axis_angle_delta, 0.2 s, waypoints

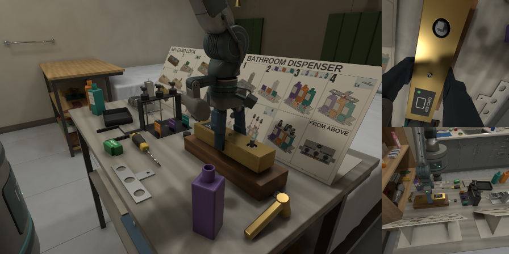R 597 -99 75, -1 0 -100, -99 11 1, 60. Camera 195 -447 357, 60 69 -40, 75 -66 -2

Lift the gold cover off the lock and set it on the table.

position: 0.0 0.0 2.2; rotation: -1.00 -0.09 -0.01 0.3; gripper: 5.0
